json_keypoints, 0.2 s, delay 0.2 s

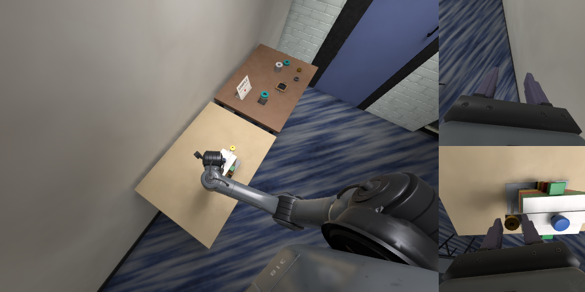R 396 -167 186, 0 1 -100, 39 -92 -1, 40. L 305 766 418, 3 65 -76, 100 -4 0, 54. Base. Head -41 65. Camera 206 -39 1019, 32 -27 -91, -65 -76 0
{"right": {"points": [395.6, -168.5, 305.6, 384.6, -139.5, 185.9, 407.7, -194.6, 185.3]}, "left": {"points": [301.4, 687.6, 509.1, 341.6, 764.2, 418.1, 267.7, 767.3, 418.1]}, "base": [0.0, 0.0, 0.000], "head": [-0.713, 1.139]}

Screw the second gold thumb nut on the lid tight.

{"right": {"points": [395.9, -168.4, 305.6, 366.7, -158.0, 185.9, 423.5, -176.5, 185.3]}, "left": {"points": [301.2, 687.7, 509.2, 341.4, 764.2, 418.1, 267.4, 767.4, 418.2]}}
